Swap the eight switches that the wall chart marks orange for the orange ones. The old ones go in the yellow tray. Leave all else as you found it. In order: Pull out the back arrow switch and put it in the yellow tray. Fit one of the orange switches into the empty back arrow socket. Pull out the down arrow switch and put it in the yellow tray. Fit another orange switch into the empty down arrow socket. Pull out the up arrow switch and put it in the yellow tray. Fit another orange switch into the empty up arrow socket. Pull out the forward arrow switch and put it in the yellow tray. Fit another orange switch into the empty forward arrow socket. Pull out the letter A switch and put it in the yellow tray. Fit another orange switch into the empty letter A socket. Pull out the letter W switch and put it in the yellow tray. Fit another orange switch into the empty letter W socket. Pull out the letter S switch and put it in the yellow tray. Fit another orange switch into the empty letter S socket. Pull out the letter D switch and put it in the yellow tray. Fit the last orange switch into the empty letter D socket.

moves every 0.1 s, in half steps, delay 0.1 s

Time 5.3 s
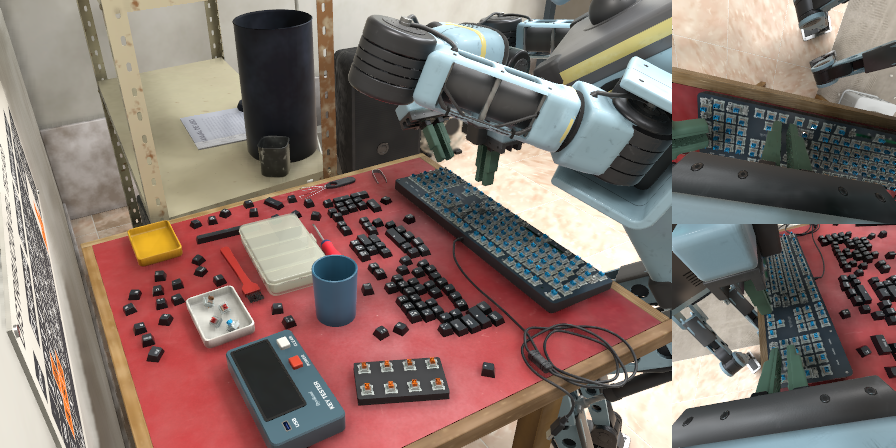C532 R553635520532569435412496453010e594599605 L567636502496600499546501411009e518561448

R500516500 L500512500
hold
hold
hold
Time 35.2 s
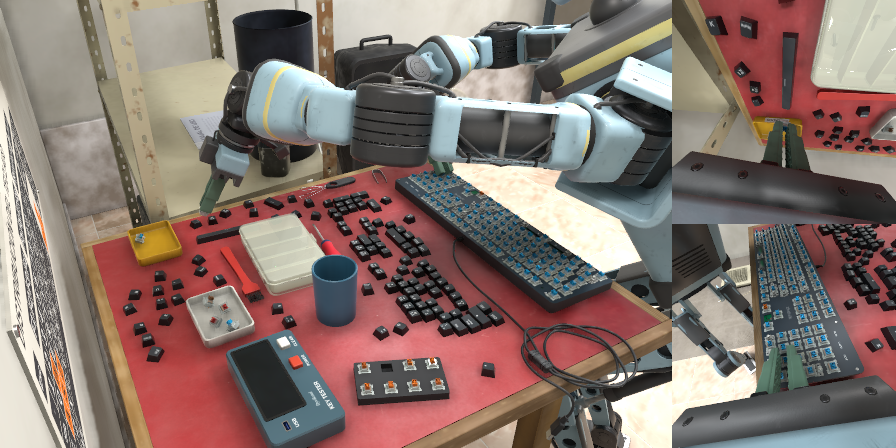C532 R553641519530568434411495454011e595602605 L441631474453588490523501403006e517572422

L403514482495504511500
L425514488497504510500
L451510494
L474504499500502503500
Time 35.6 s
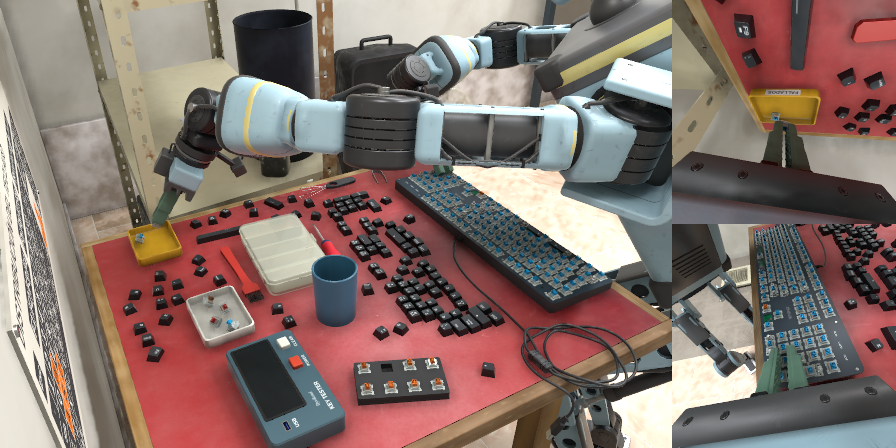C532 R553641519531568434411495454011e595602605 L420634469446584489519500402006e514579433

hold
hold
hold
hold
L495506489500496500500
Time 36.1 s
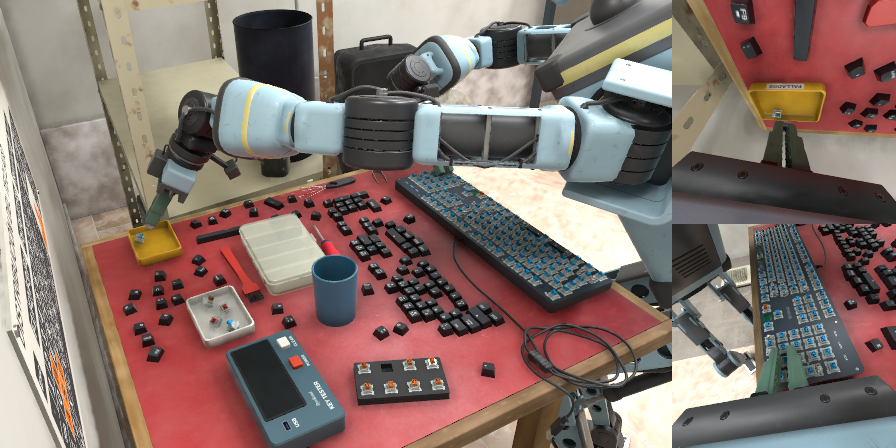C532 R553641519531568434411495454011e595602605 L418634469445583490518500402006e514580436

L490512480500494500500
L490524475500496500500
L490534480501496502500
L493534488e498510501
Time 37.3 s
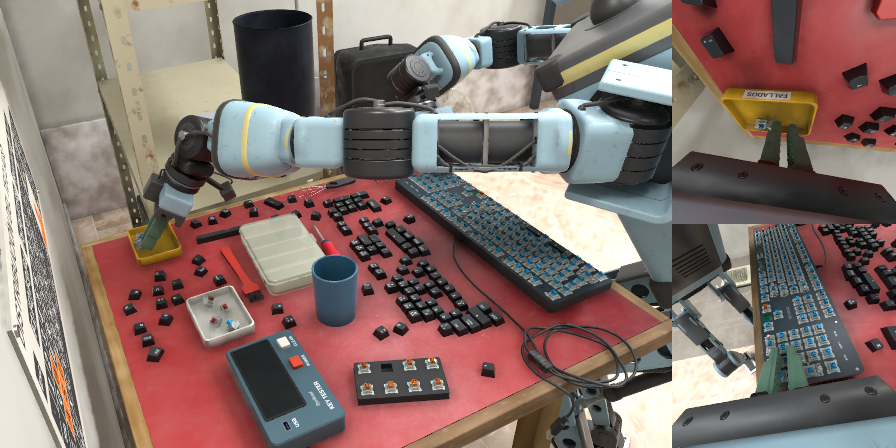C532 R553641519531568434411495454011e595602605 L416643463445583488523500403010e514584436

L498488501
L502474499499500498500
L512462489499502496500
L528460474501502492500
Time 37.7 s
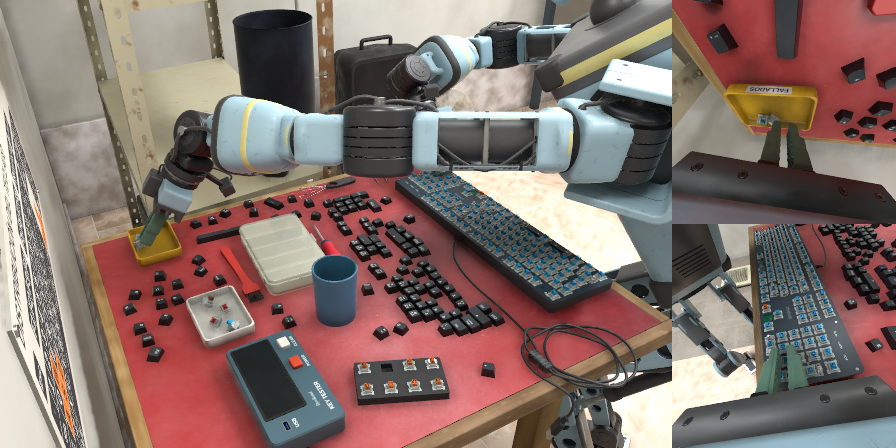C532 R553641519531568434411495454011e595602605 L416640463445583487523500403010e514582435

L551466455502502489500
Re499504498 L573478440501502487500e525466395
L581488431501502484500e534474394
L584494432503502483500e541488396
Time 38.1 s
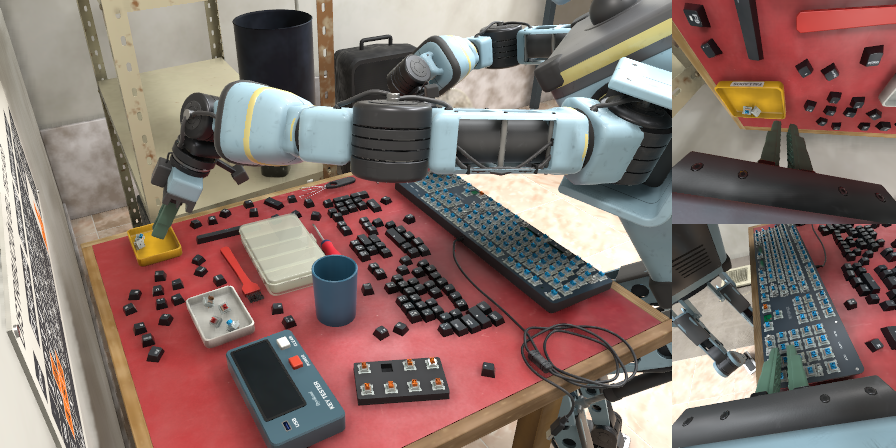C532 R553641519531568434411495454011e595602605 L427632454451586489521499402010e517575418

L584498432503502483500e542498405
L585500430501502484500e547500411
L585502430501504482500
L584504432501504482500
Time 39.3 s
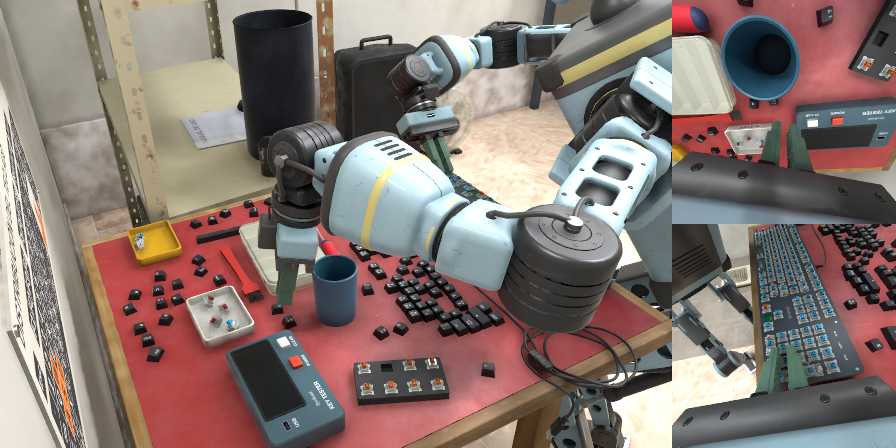C532 R553641519530568434411495454011e595602605 L482630409482598497514499401010e555588368

L584508432501502484500
L583510430501502484500
L579512432504504485500e577514476
L574514439502502486500
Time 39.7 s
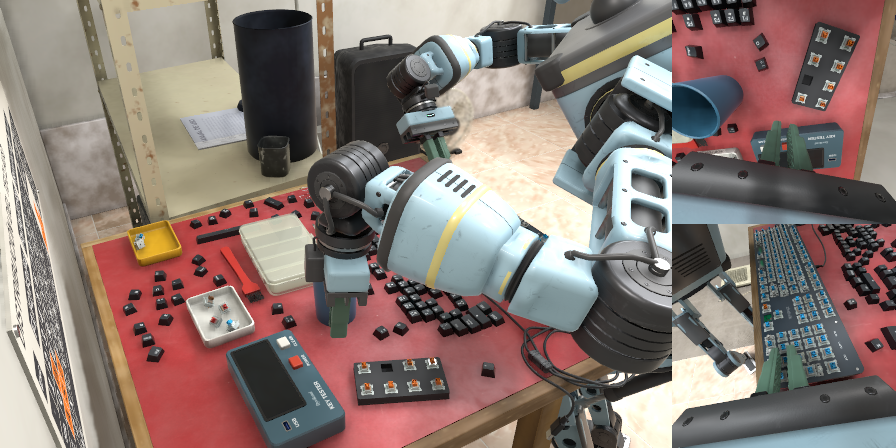C532 R553641519530568434411495454011e595602605 L501631394493600499511499401010e572593361

L556516454
L535516470499500496500
L517512485
hold
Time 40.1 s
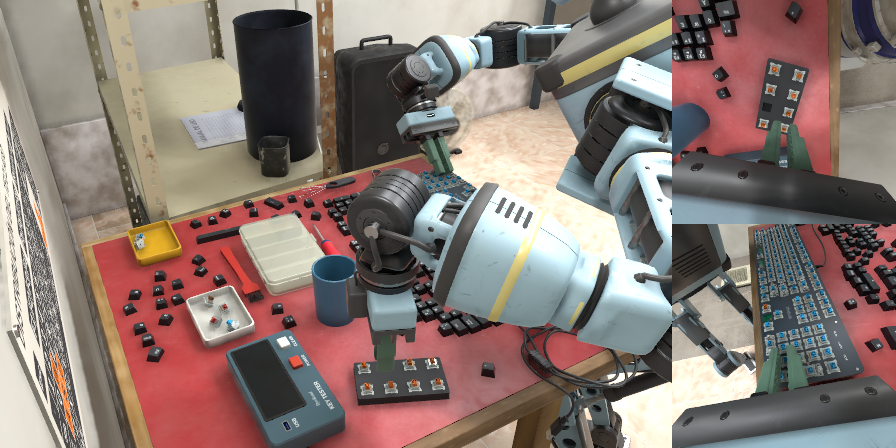C532 R553641519530568434411495454011e595602605 L514634383500600500510500401010e585595358

hold
hold
hold
L501512502500502500500
L504524502503504500500
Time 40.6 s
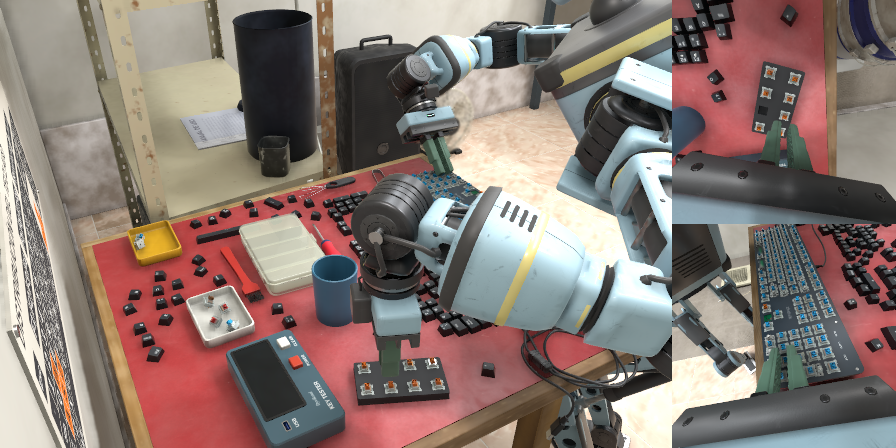C532 R553641519530568434411495454011e595602605 L515635383500600499510499401010e585595358

L503530500
L503532500
L501524502
L498514501e503508500
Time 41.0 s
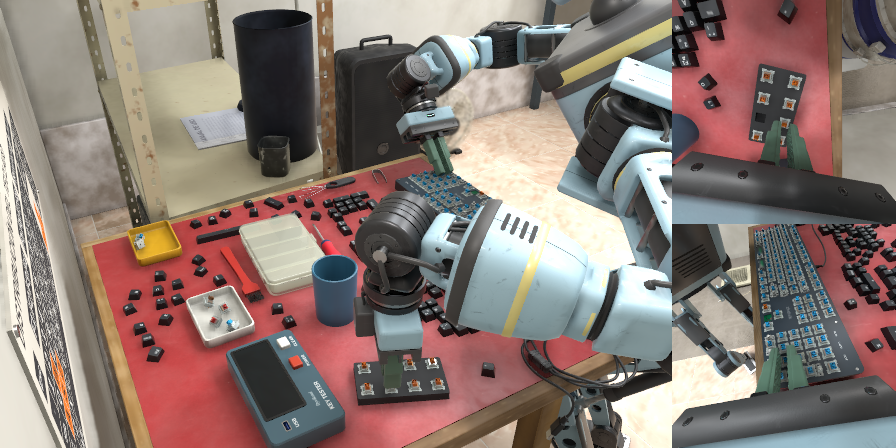C532 R553641519531568434411495454011e595602605 L516641383500600501508501400010e588595357

L498508501
hold
hold
L497502500500500500490
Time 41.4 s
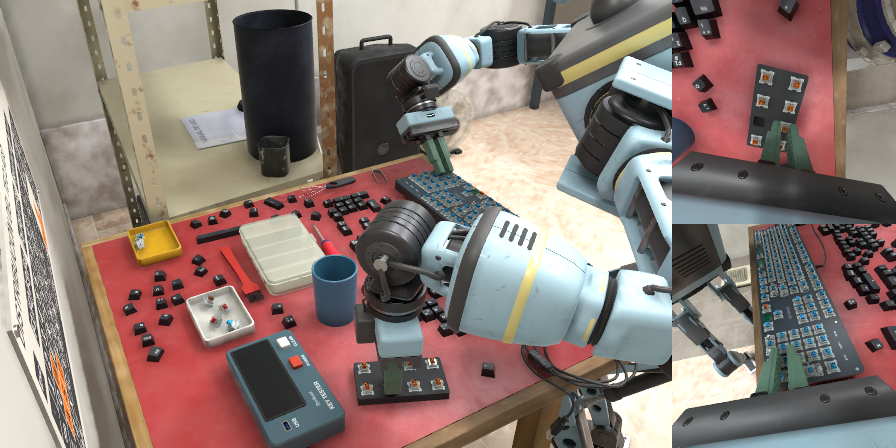C532 R553641519530568434411495454011e595602605 L516643383500600501508501400010e588596357

hold
hold
hold
hold
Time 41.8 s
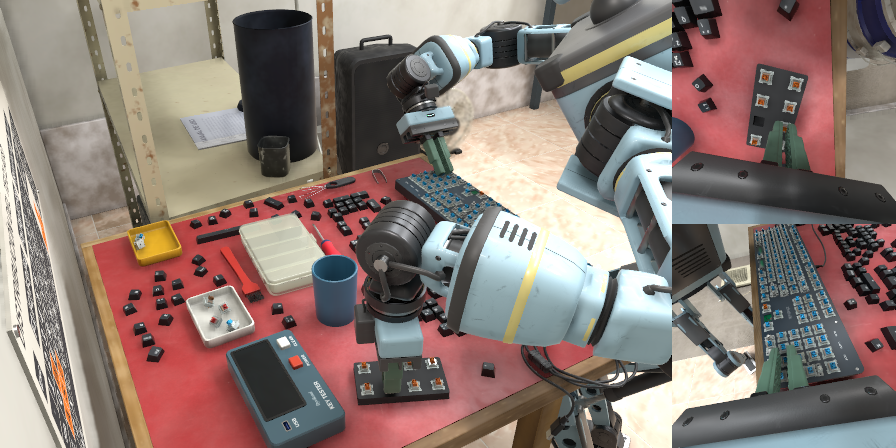C532 R553641519530568434411495454011e595602605 L516643383500600501508501400006e588596357

hold
L498496501
L498488501
L500478500
L501470504
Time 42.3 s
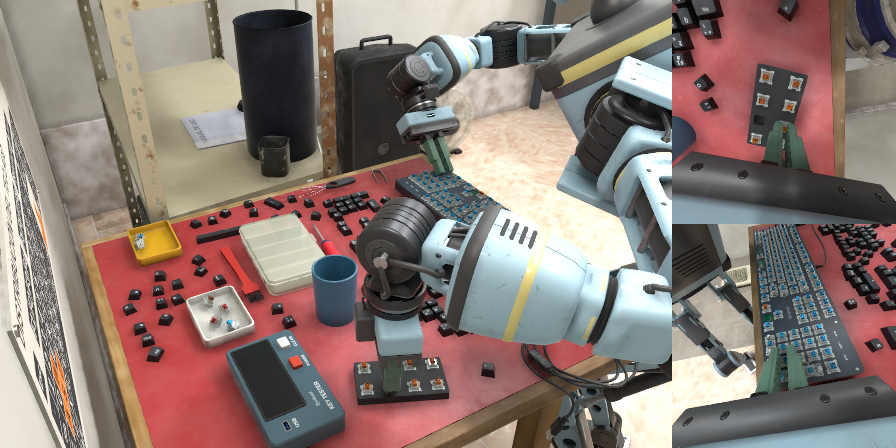C532 R553641519531568434411495454011e595602605 L516642383500600501508501400006e588596357

L507464520500498500500
L515464541498496501500e496484498
L525472568500494503500
L532480588501492502500
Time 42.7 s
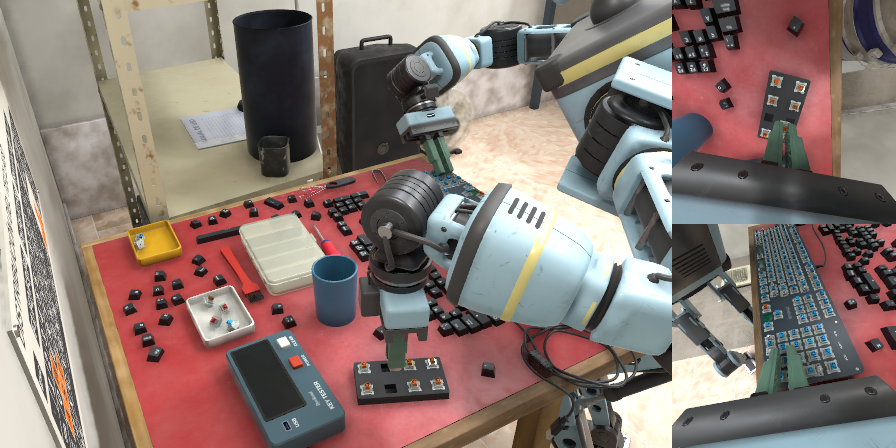C532 R553641519531568434411495454011e595602605 L517634387499600500510500400006e587594357

L529488598501492502500
L524494601501492502500e456494505
L516496604502490503500e441494511
L508498603502490503500e429488517
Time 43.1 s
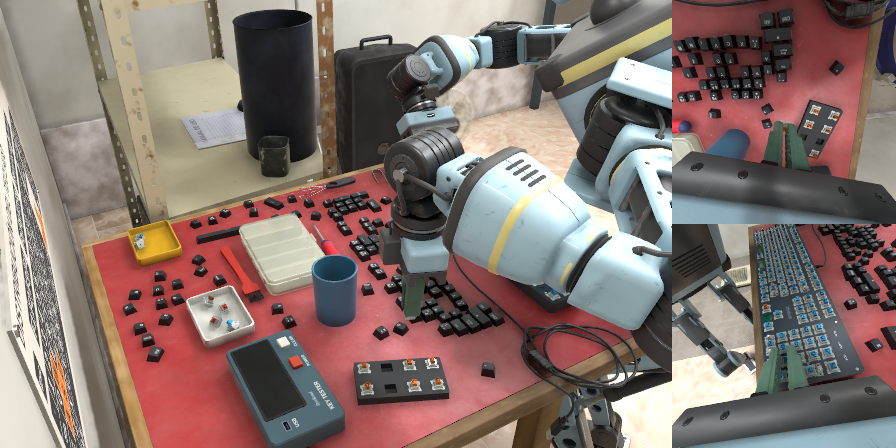C532 R553641519530568434411495454011e595602605 L524631408497600500516500401006e582592358

L502500605502490503500e414482525
L502500605502490503500e406480534
L506500604502490503500
L511502603502490503500
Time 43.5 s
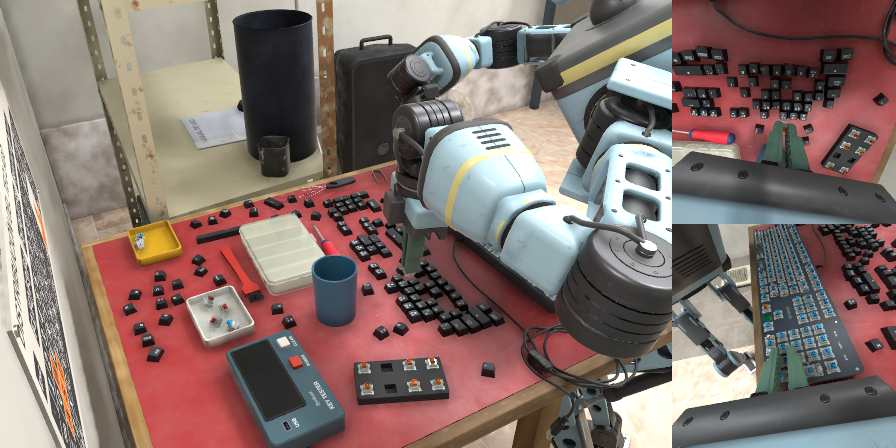C532 R553641519530568434411495454011e595602605 L525631428494600500522502403006e563588363

L517502601501490502500
L524500601501492502500
L527500599502492503500e408474581
L530500599502492503500e415472594
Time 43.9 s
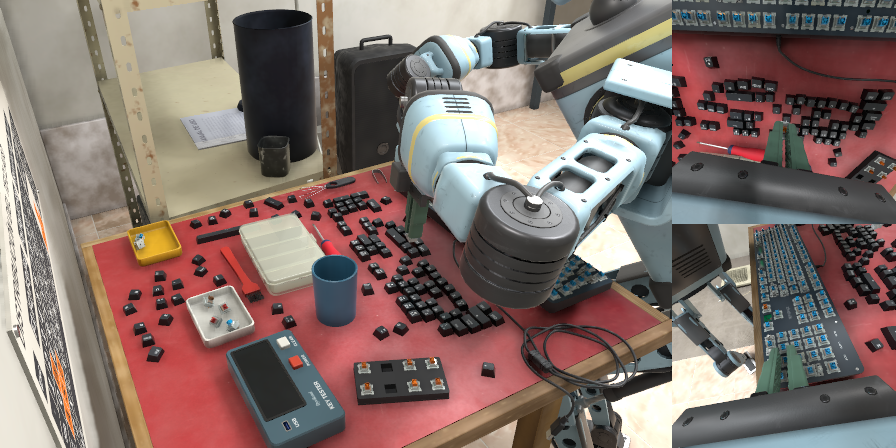C532 R553641519531568434411495454011e595602605 L528631451492600500529503404006e542584377

L536500597502492503500e420472605
L544502594501492502500
L547502589501492502500
L551502587501492502500
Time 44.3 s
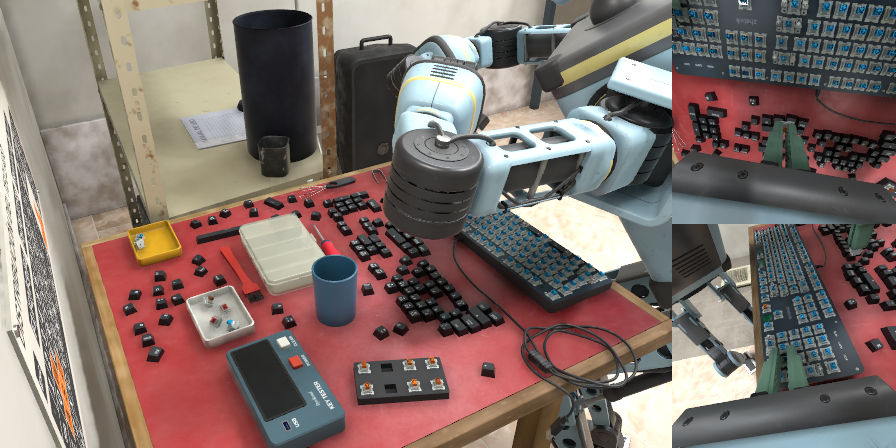C532 R553641519531568434411495454011e595602605 L537631475489599501535505407006e524578400

L557502585502492503500e462480631
L563502580502492503500e474478630
L572504569502492503500e486478631
L577508558502492503500
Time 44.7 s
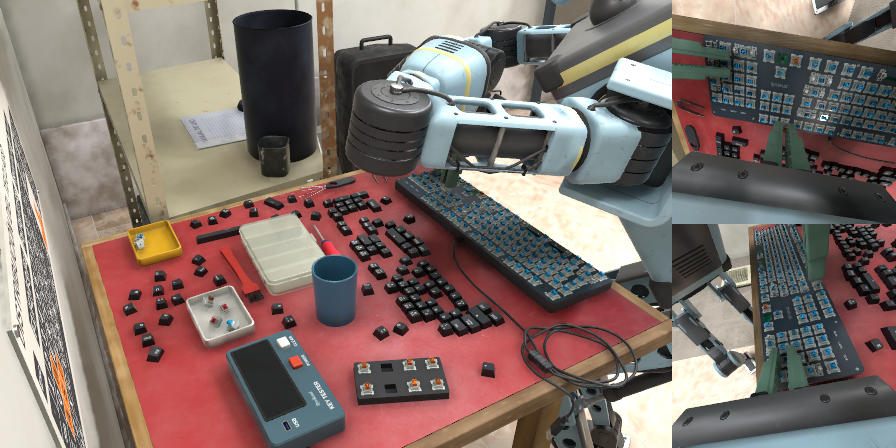C532 R553641519531568434411495454011e595602605 L550631494486599501541507409006e515574429

L562516549501494502500
L541524542502496499500
L518528524
L503526508
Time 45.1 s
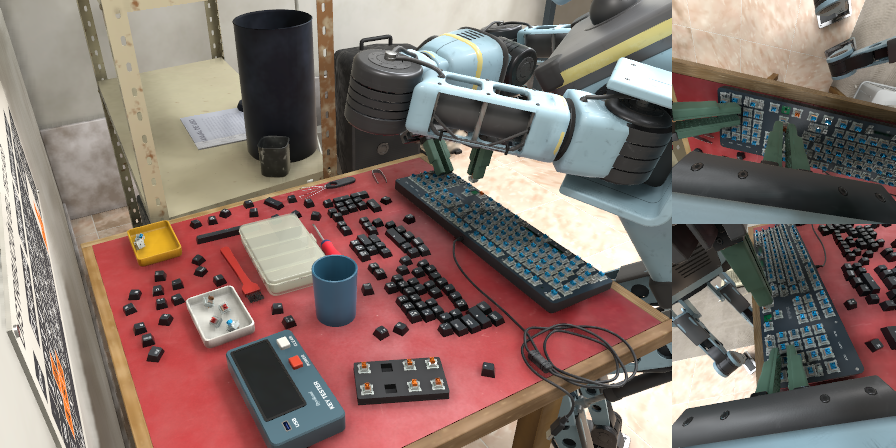C532 R553641519530568434411495454011e595602605 L564634505485599501545508411006e516573453

L498520501
L497514500
hold
hold
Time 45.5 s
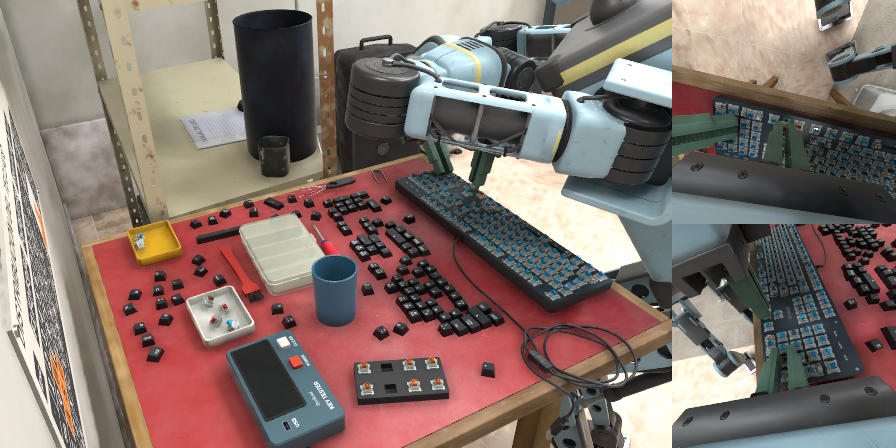C532 R553641519531568434411495454011e595602605 L564638507485599502545508411006e515576454

hold
L500506500
L501510502501500502500
L498510501
L498508501
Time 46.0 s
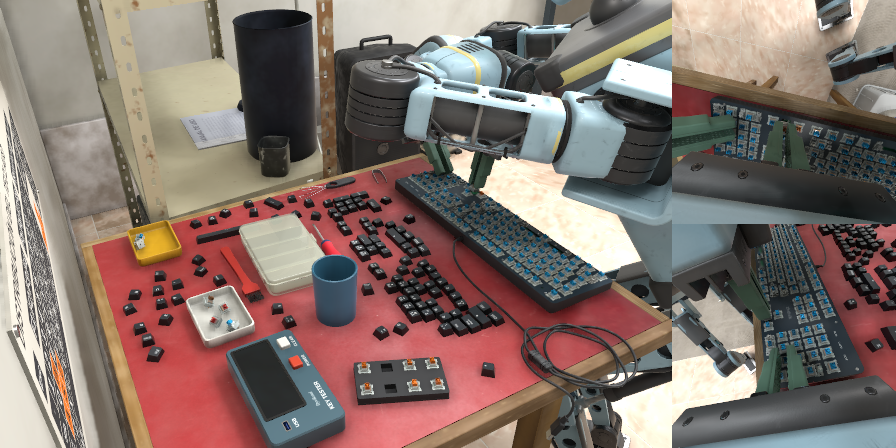C532 R553641519530568434411495454011e595602605 L565639506485599502545509411006e515576455

L502506499
L504502499
L503504500499500498500
L503504500498500494500
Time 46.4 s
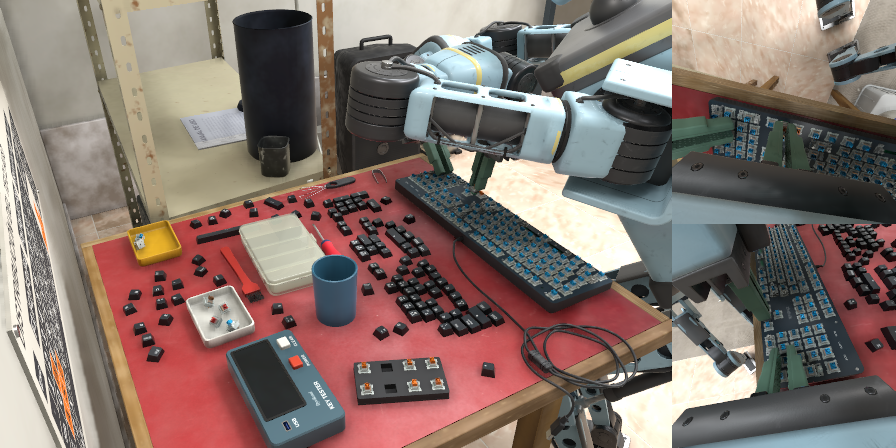C532 R553641519530568434411495454011e595602605 L565640506484599502545509411006e516577455

L501504502498500487500
L500504500497500482500
L498504501497500485500
L498504501497500490500
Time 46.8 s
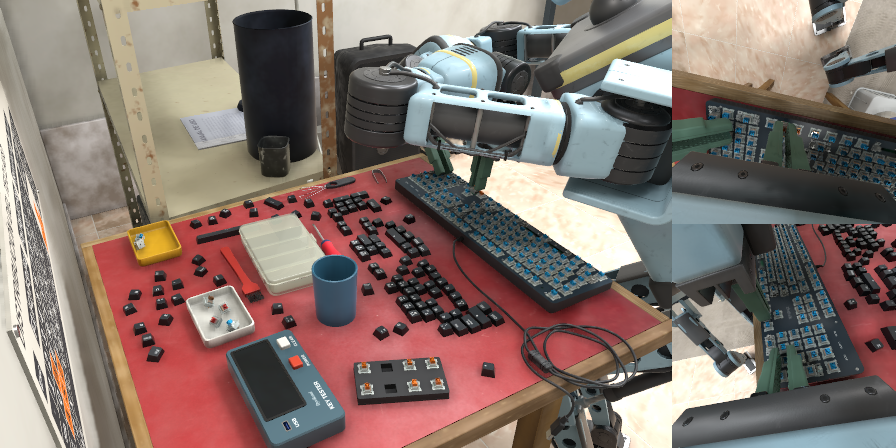C532 R553641519531568434411495454011e595602605 L565640506491600501546505411006e515579452

hold
hold
L500500503
L500496503501500502500
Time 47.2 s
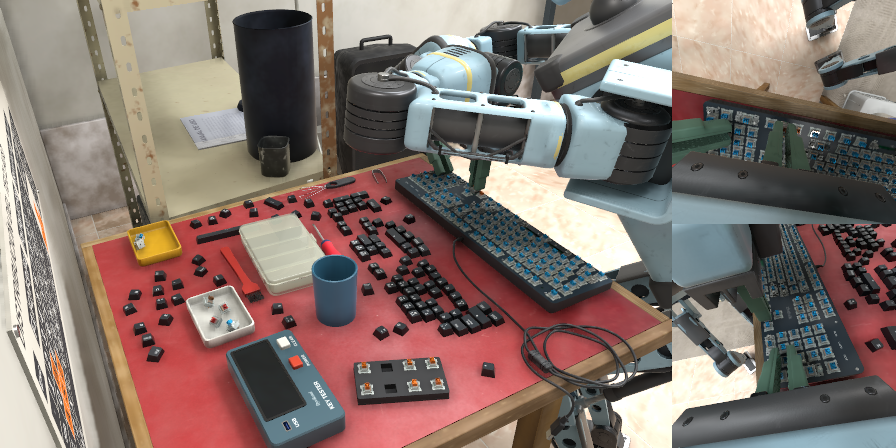C532 R553641519530568434411495454011e595602605 L565640506495600499546502411006e515580451

L498496504504500512500
L497500502505502521500
L497504502503502515500
L497506500
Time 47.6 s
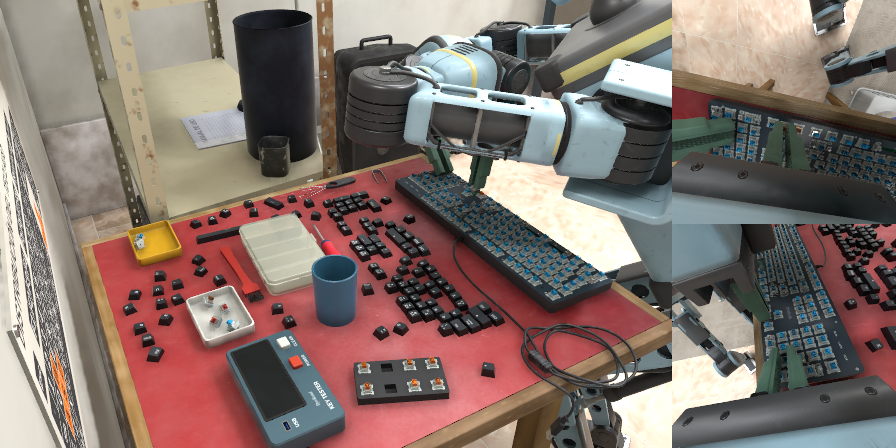C532 R553641519531568434411495454011e595602605 L565640507489599501545506411006e515578454

L502506499
L504504499
L504506499498500497500
L507506500498498494500
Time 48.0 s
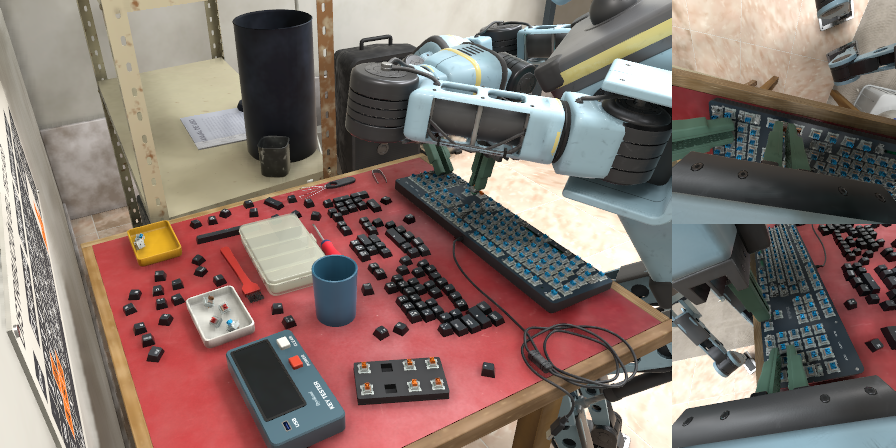C532 R553641519531568434411495454011e595602605 L565640507484599502545509411006e515577455

L506504501498498487500
L501506502497500482500
L498506501497500482500
L497506502497500490500
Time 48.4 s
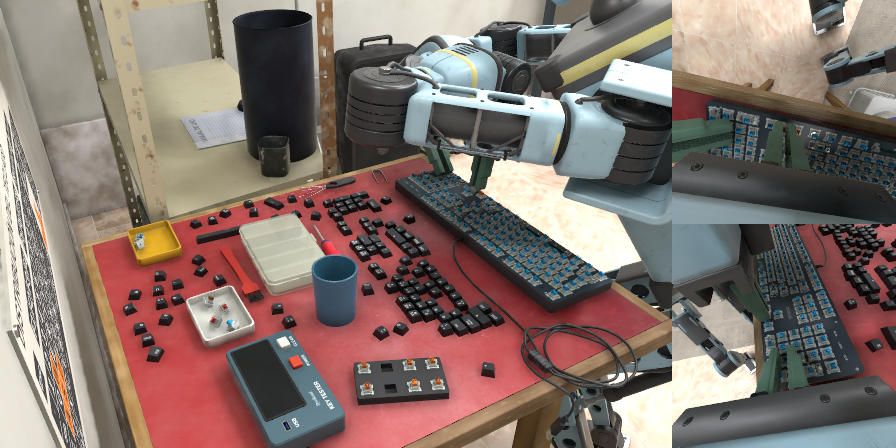C532 R553641519531568434411495454011e595602605 L565640506491600500546504411006e515579453

hold
hold
L498502501
L498498501
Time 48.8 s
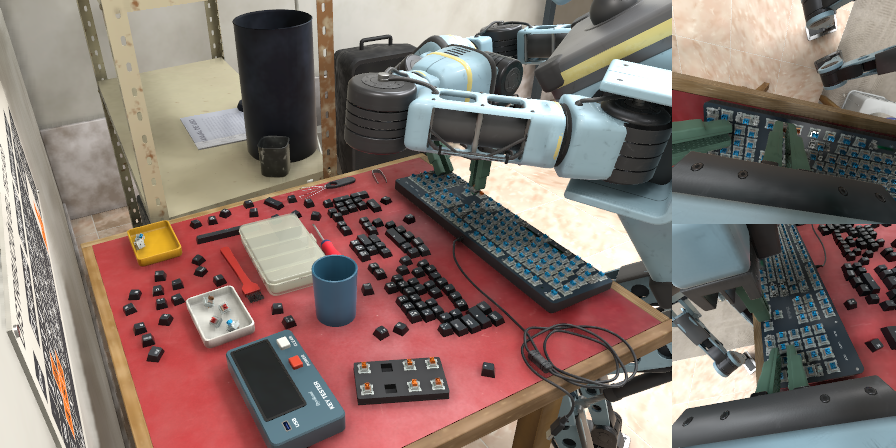C532 R553641519530569434411495454011e595602605 L565640506495600499546501411006e515580451

L495498504504502509500
L491500501507502520500
L494504499505500516500
L497506500
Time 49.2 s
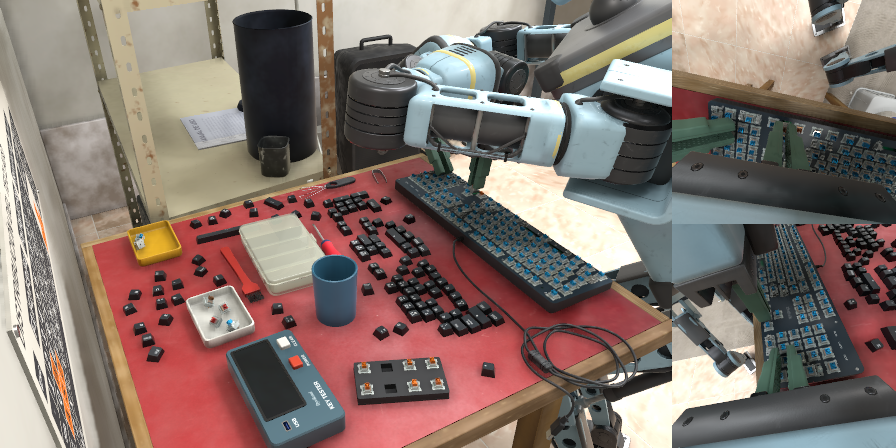C532 R553641519530568434411495454011e595602605 L564640507488599502545507411006e515578453

L502506499
L506506498
L508506497498500497500
R498500501500500500500 L498502501500500500500
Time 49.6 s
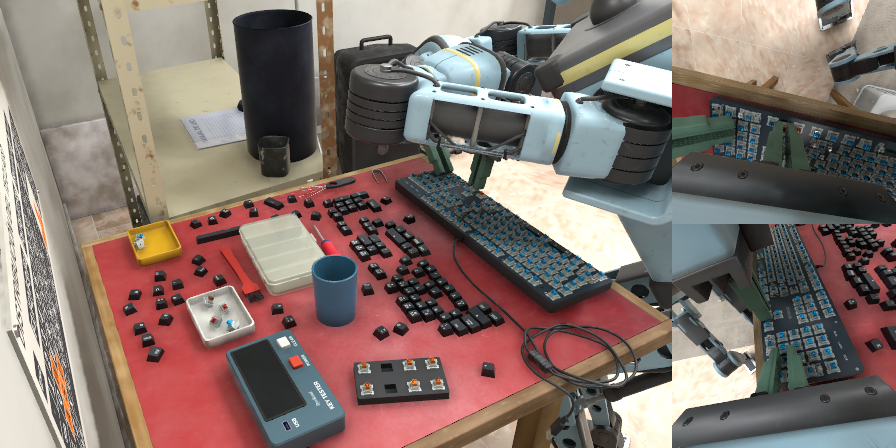C532 R553641519530568434411495454011e595602605 L564640507485599502545509411006e515578454

hold
hold
hold
hold
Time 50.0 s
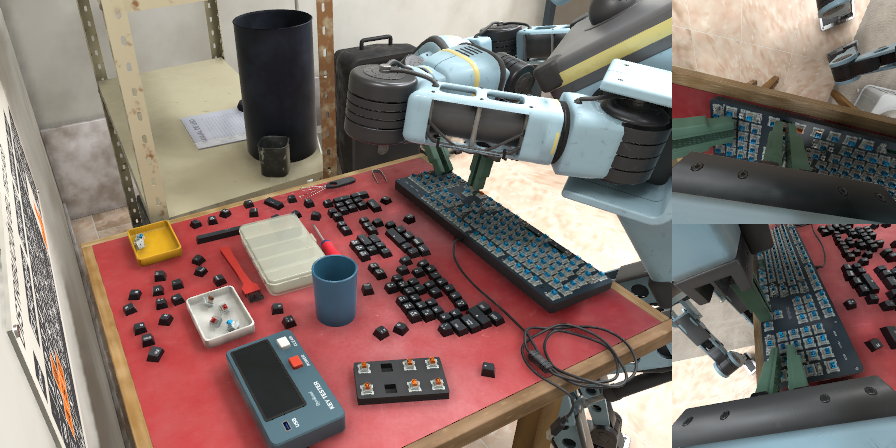C532 R553641520531568434411495454010e595602606 L564640507485599502545509411006e515578455

L500496500
L500492500
L501498502
L505504504
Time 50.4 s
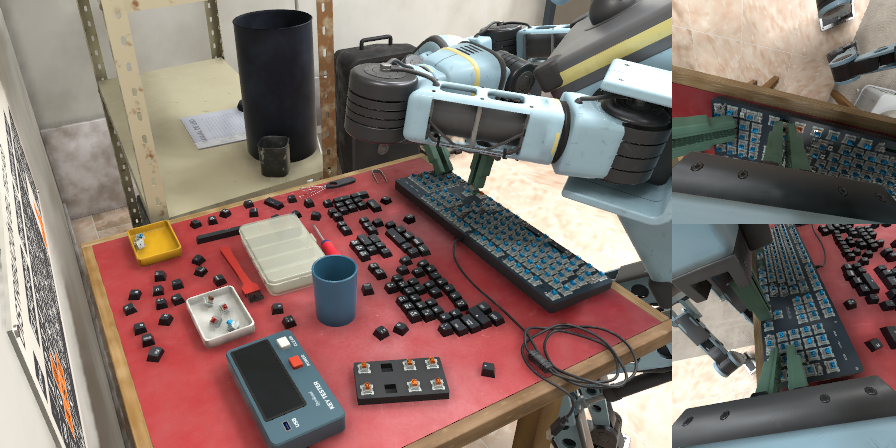C532 R553641520531568434411495454010e595602605 L564640507485599502545509411006e515577454

L504508502
L503508500
L504506499e497540502
L508504497e497570502
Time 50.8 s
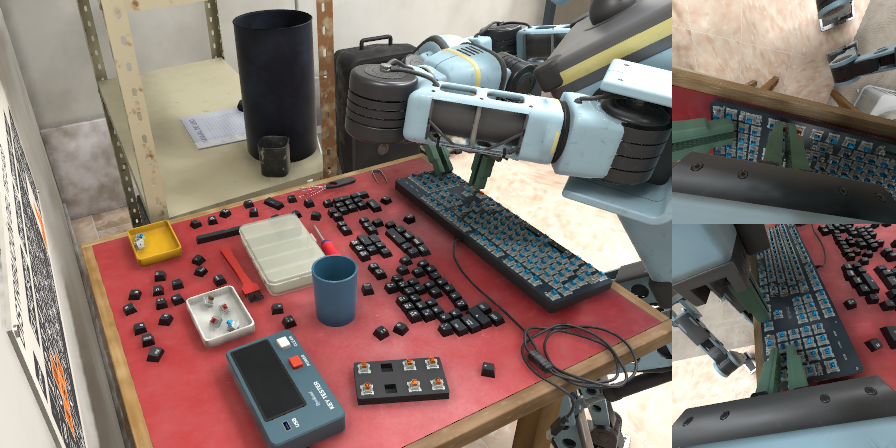C532 R553641520531568434411495454010e595602605 L565640507485599502545509411006e515578456

L509504496499500496500e500556500
L509504499499500491500
L506504501498500487500
L501504502497500482500
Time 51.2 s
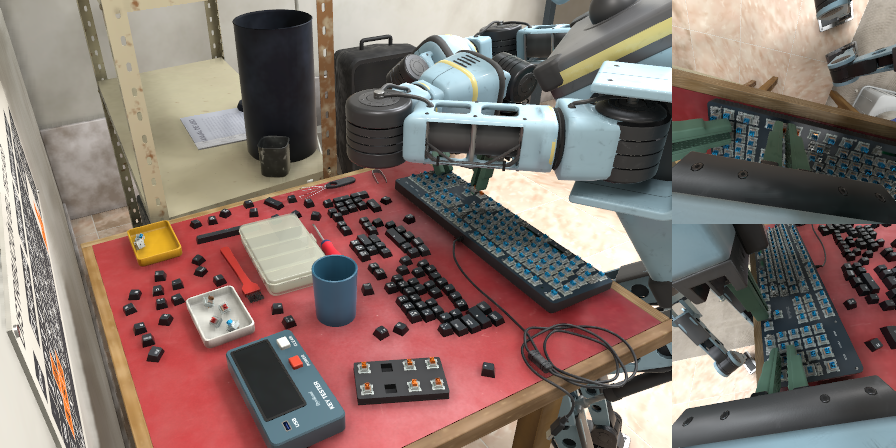C532 R553641520531568434411495454010e595602605 L566640506486599502546508411006e515587455

L498504501497500485500
L496506501497500490500
hold
hold
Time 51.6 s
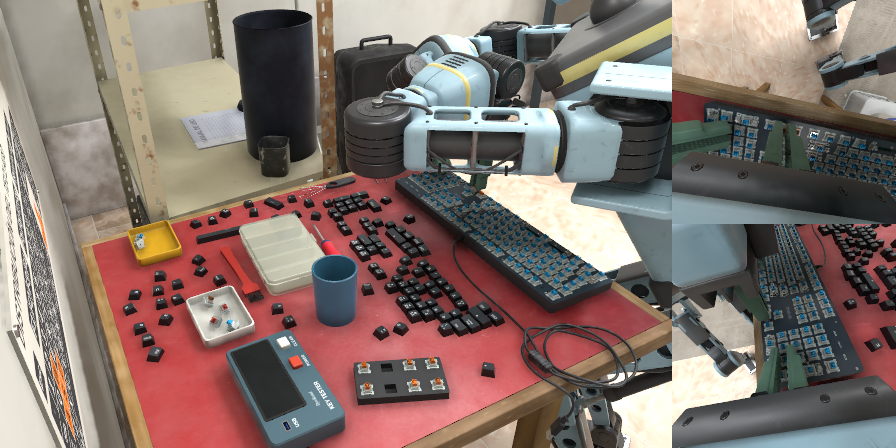C532 R553641520530568434411495454010e595602605 L565640506495600499546501411006e514589451

hold
L498500501
L497496500500500503500
L493496500502500513500
